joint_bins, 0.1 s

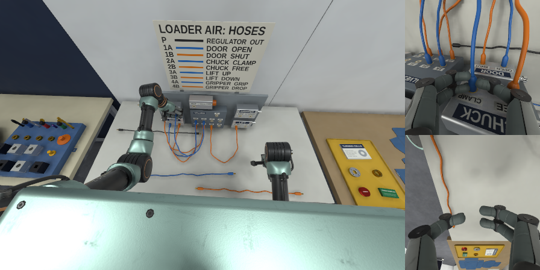R joints -16 2 126 -14 -108 -9, 320 -306 127, 2 -26 -96, 100 9 0, 22, tips 0 -20 130, 12 19 131, -12 19 131. L joints 27 2 79 19 -95 -89, 596 181 161, 19 -29 -94, 6 96 -29, 7, tips 0 13 130, 12 -10 131, -12 -11 132. Torso joints 862. Base. Camera 114 4 787, 50 3 -86, 6 -100 0

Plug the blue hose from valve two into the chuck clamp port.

128 128 129 128 128 128 45 128 128 128 128 128 128 128 128 128 127 128 130 128 127 128 37 128 131 129 128 126 129 128 125 129 128 128 128 128
